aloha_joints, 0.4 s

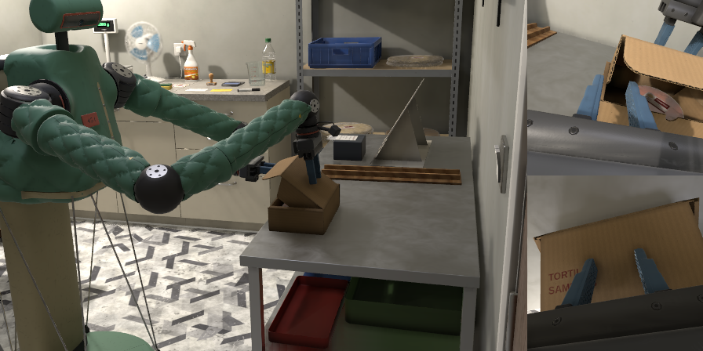R joints 74 23 -67 92 67 -102 61, 854 -9 127, 14 0 -99, 1 -100 0, 50. L joints 53 42 -78 129 -25 -85 85, 726 94 111, 100 2 -7, 2 -100 3, 30. Torso joints 644. Base. Camera 1245 -1704 666, -29 91 -29, 95 30 -4
[0.930, 0.736, -1.363, 2.260, -0.443, -1.476, 1.483, 0.27, 1.283, 0.405, -1.172, 1.598, 1.165, -1.780, 1.059, 0.45, 0.644, 0.000, 0.000, 0.000]

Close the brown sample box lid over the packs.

[0.928, 0.743, -1.367, 2.241, -0.475, -1.445, 1.500, 0.27, 1.283, 0.405, -1.174, 1.598, 1.166, -1.781, 1.058, 0.45, 0.644, 0.000, 0.000, 0.000]
